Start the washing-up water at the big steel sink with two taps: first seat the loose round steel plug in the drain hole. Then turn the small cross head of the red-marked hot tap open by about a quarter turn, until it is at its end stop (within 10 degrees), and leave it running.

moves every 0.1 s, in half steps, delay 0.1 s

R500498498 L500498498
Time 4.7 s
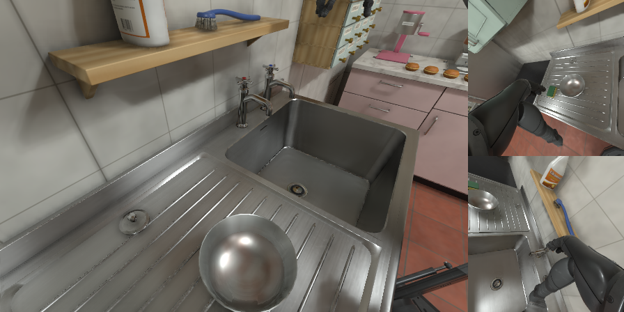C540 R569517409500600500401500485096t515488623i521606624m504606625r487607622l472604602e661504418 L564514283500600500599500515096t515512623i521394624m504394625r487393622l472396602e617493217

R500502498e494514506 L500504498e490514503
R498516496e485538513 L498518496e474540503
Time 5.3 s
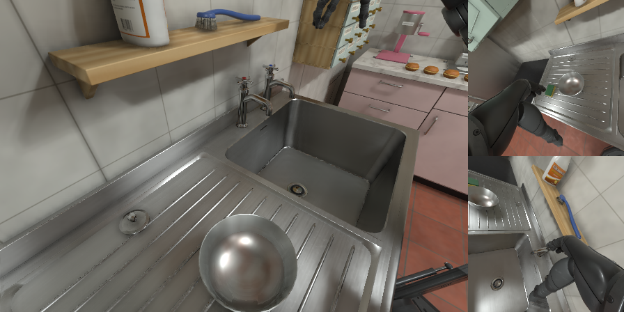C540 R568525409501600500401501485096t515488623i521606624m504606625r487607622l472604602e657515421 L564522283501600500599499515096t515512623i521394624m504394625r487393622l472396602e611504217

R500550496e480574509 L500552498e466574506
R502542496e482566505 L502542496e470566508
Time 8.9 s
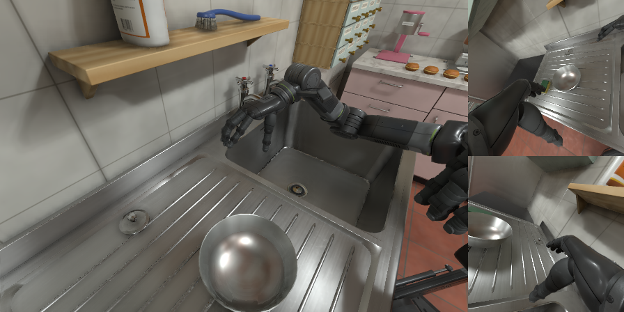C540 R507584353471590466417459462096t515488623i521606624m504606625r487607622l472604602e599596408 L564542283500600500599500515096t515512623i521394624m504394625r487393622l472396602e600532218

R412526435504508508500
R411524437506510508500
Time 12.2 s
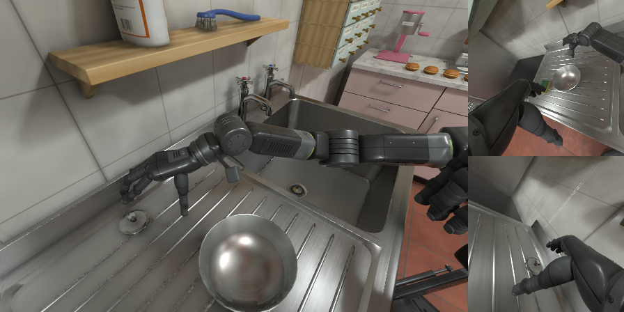C540 R458596320458589485416455470096t551486618i521606624m504606625r487607622l472604602e570586358 L564542283500600500599500515096t515512623i521394624m504394625r487393622l472396602e600532218

Rt511501496
Rt510501496
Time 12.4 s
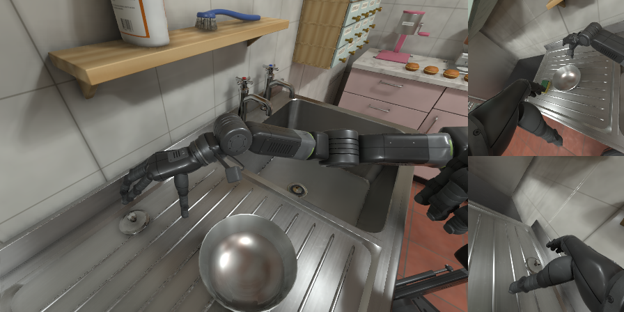C540 R458596320458589485416455470096t558487616i521606624m504606625r487607622l472604602e570586358 L564542283500600500599500515096t515512623i521394624m504394625r487393622l472396602e600532218

Rt512509496
Rt512516497
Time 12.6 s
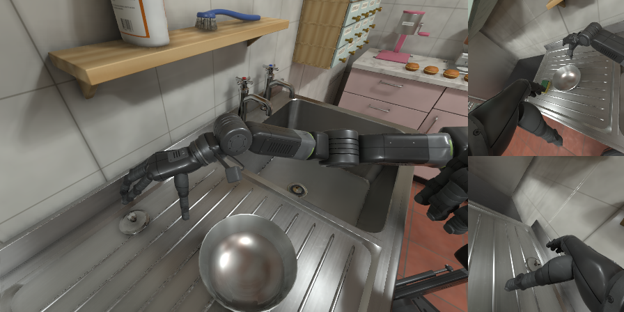C540 R458596320458589485416455470096t565487613i521606624m504606625r487607622l472604602e570586358 L564542283500600500599500515096t515512623i521394624m504394625r487393622l472396602e600532218

Rt507530501
Rt502525502
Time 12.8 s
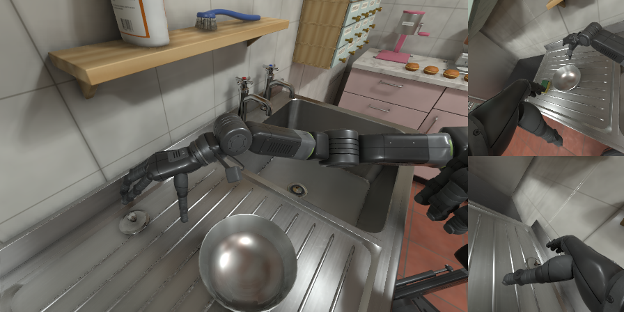C540 R458596320458589485416455470096t574495611i521606624m504606625r487607622l472604602e570586358 L564542283500600500599500515096t515512623i521394624m504394625r487393622l472396602e600532218

Rt501519500
Rt502511497
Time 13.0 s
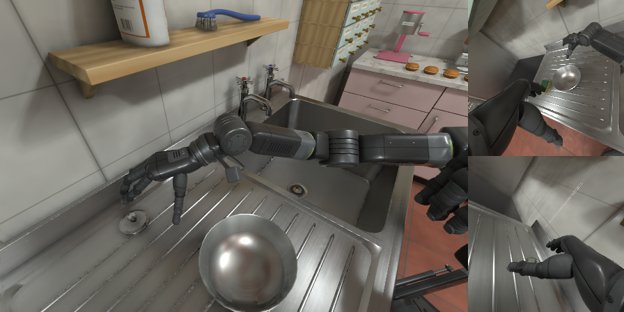C540 R458596320458589485416455470076t576515612i521606624m504606625r487607622l472604602e570586358 L564542283500600500599500515096t515512623i521394624m504394625r487393622l472396602e600532218

Rt502509497
Rt501508497
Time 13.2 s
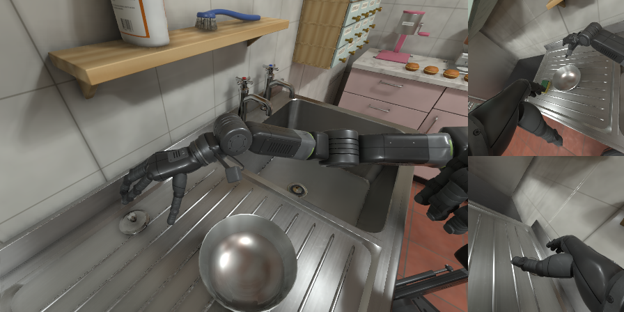C540 R458596320458589485416455470068t577523611i521606624m504606625r487607622l472604602e570586358 L564542283500600500599500515096t515512623i521394624m504394625r487393622l472396602e600532218

Rt500508497
Rt501507497
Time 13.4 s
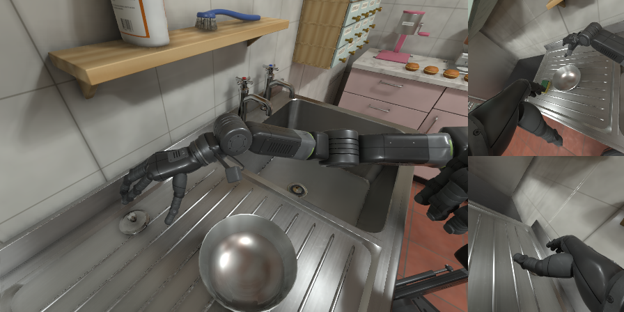C540 R458596320458589485416455470063t578528609i521606624m504606625r487607622l472604602e570586358 L564542283500600500599500515096t515512623i521394624m504394625r487393622l472396602e600532218

Rt503505496
Rt508504493
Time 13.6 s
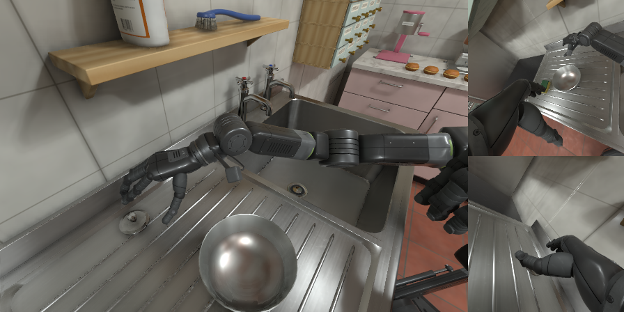C540 R458596320458589485416455470058t578533607i521606624m504606625r487607622l472604602e570586358 L564542283500600500599500515096t515512623i521394624m504394625r487393622l472396602e600532218

Rt510505490
Rt507503493
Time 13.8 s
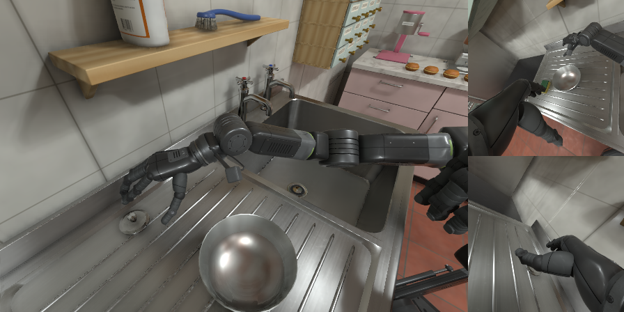C540 R458596320458589485416455470055t582536604i521606624m504606625r487607622l471604602e570586358 L564542283500600500599500515096t515512623i521394624m504394625r487393622l472396602e600532218

Rt510505488
Rt510505488
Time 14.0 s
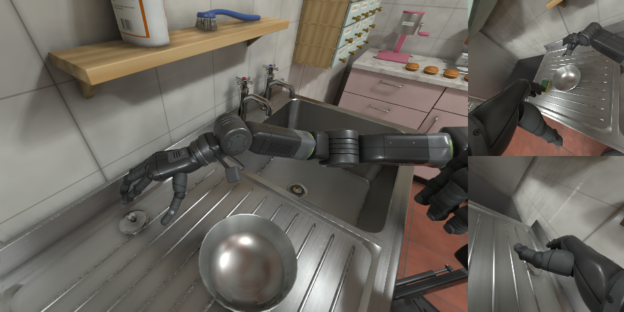C540 R458596320458589485416455470052t589539597i521606624m504606625r487607622l471603603e570586358 L564542283500600500599500515096t515512623i521394624m504394625r487393622l472396602e600532218

Rt509506488
Rt507505489
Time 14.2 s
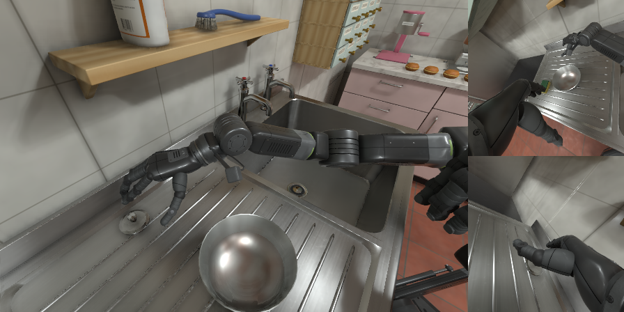C540 R458596320458589485416455470049t596542589i521606624m504606625r487607622l471603603e570586358 L564542283500600500599500515096t515512623i521394624m504394625r487393622l472396602e600532218

Rt505505491
Rt503503493
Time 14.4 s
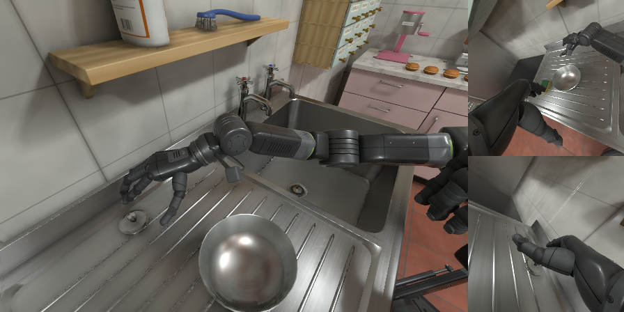C540 R458596320458589485416455470045t600546582i521606624m504606625r487607622l471603603e570586358 L564542283500600500599500515096t515512623i521394624m504394625r487393622l472396602e600532218

hold
hold
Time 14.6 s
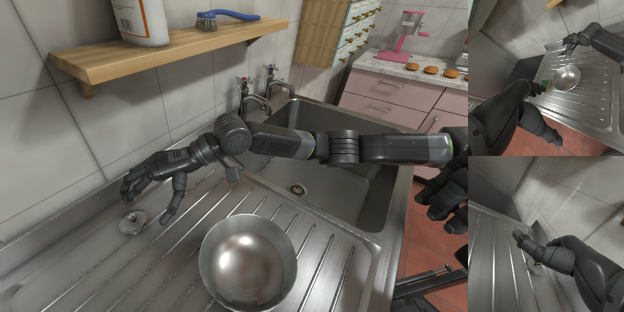C540 R458596320458589485416455470043t603548577i521606624m504606625r487607622l471603603e570586358 L564542283500600500599500515096t515512623i521394624m504394625r487393622l472396602e600532218

hold
R494512498500502502500
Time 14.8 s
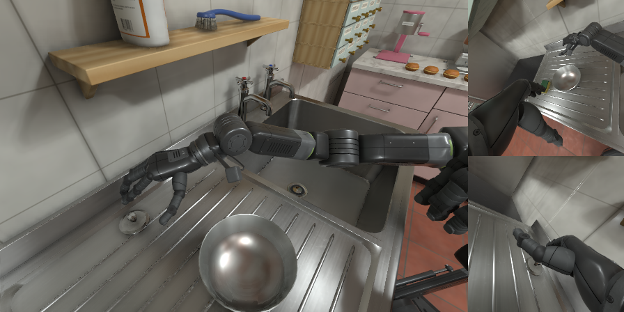C540 R458596320458589485416455470042t603549575i521606624m504606625r487607622l471603603e570586358 L564542283500600500599500515096t515512623i521394624m504394625r487393622l472396602e600532218

R484528497
R480544495500502504500
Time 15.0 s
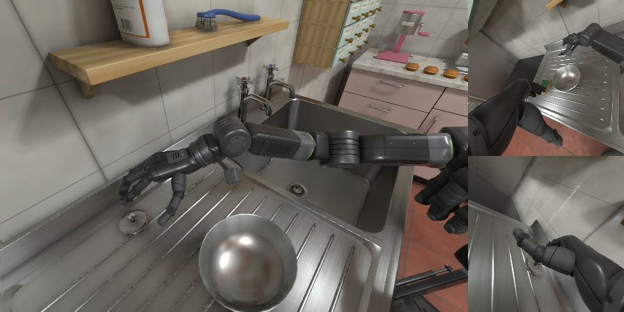C540 R457597320457589485416455471042t603549575i521606624m504606625r487607622l471603603e570586358 L564542283500600500599500515096t515512623i521394624m504394625r487393622l472396602e600532218

R480546493500502504500
R482548497500502504500
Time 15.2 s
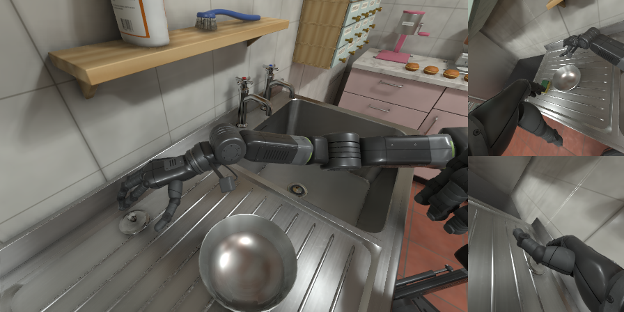C540 R454602320456589485416454471042t603549575i521606624m504606625r487607622l471603603e569587355 L564542283500600500599500515096t515512623i521394624m504394625r487393622l472396602e600532218

R486544497500502504500
R492536496
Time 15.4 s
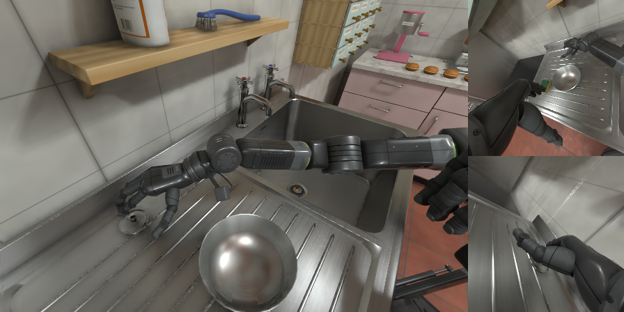C540 R452607320455588486416453472042t603549575i521606624m504606625r487607622l471603603e569587352 L564542283500600500599500515096t515512623i521394624m504394625r487393622l472396602e600532218

R498526498
R500518498
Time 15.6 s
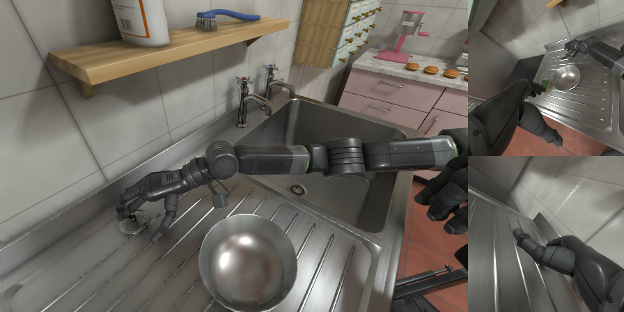C540 R451611319454588486417452472042t603549575i521606624m504606625r487607622l471603603e569587349 L564542283500600500599500515096t515512623i521394624m504394625r487393622l472396602e600532218

R502516500
R504508498
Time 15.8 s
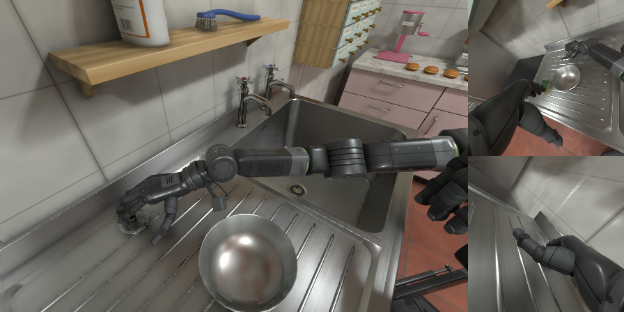C540 R450613320454588486417452472042t603549575i521606624m504606625r487607622l471603603e569587348 L564542283500600500599500515096t515512623i521394624m504394625r487393622l472396602e600532218

R506502498
hold
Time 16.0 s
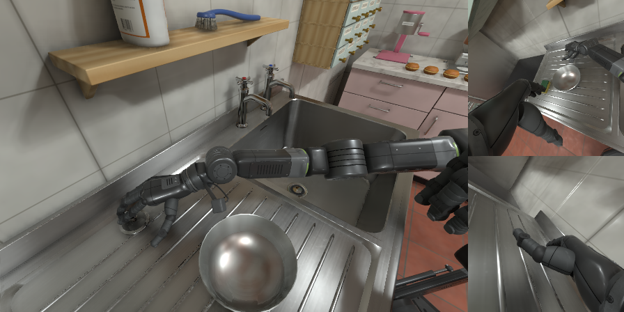C540 R450614319454588486417452472042t603549575i521606624m504606625r487607622l471603603e569587347 L564542283500600500599500515096t515512623i521394624m504394625r487393622l472396602e600532218

hold
hold
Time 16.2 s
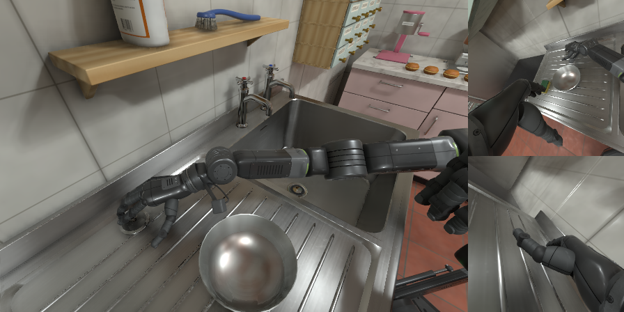C540 R450614319454588486417452472043t603549575i521606624m504606625r487607622l471603603e569587347 L564542283500600500599500515096t515512623i521394624m504394625r487393622l472396602e600532218

hold
hold
R506496500
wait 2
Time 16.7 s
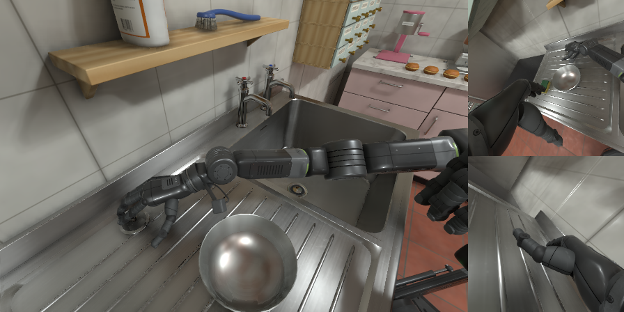C540 R450614319454588486417452472043t603549575i521606624m504606625r487607622l471603603e569587347 L564542283500600500599500515096t515512623i521394624m504394625r487393622l472396602e600532218

R512496505
R521496511502498498500
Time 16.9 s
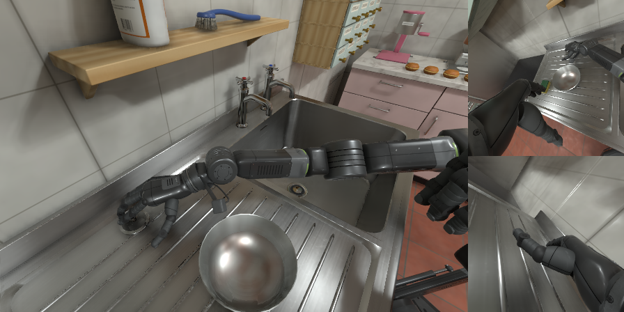C540 R451614319454588486417452472043t603549575i521606624m504606625r487607622l471603603e569587348 L564542283500600500599500515096t515512623i521394624m504394625r487393622l472396602e600532218

R529496522504496494500
R536494530503494490500
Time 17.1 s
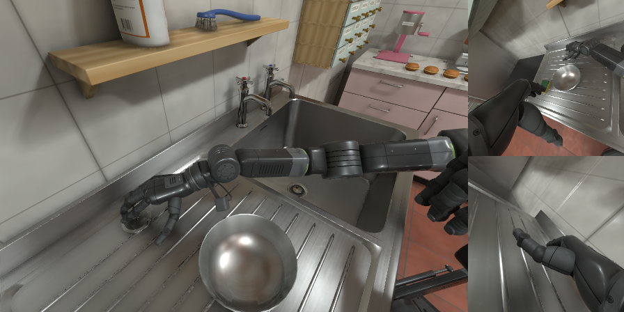C540 R453614321455588486416453471043t603549575i521607624m504606625r487607622l471603603e570590351 L564542283500600500599500515096t515512623i521394624m504394625r487393622l472396602e600532218

R538492540503492490500e509514560
R538492546503490488500
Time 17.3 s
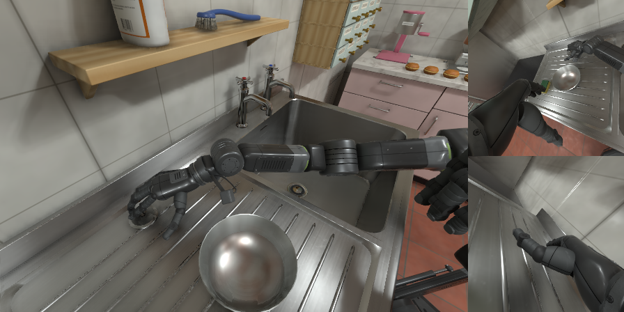C540 R456614324459590487415457469043t603549575i521607624m504606625r487607622l471603603e571593356 L564542283500600500599500515096t515512623i521394624m504394625r487393622l472396602e600532218

R539492552503492488500
R539490550503492488500
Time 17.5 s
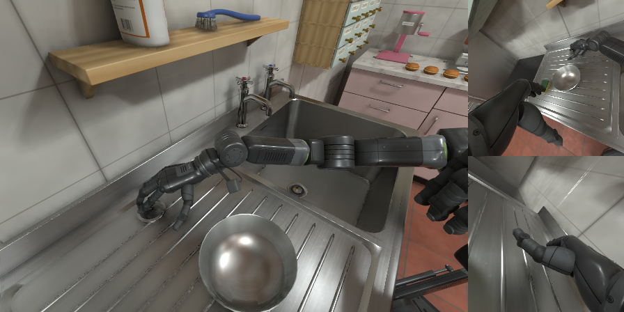C540 R460613329463592487415460465043t603549575i521607624m504606625r487607622l471603603e572594363 L564542283500600500599500515096t515512623i521394624m504394625r487393622l472396602e600532218

R539490550503492490500
R539490548503492490500
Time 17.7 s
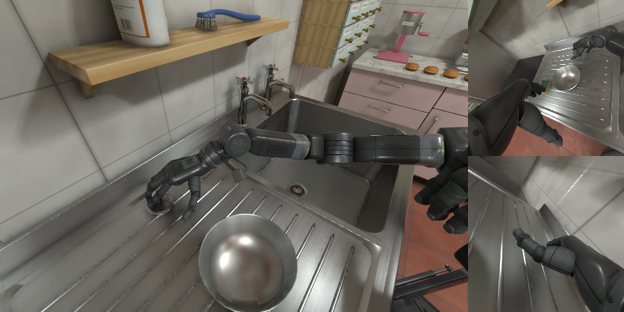C540 R464613335467593487414464463043t603549575i521607624m504606625r487607622l471603603e573595368 L564542283500600500599500515096t515512623i521394624m504394625r487393622l472396602e600532218

R539490550503492490500
R537490550503492490500
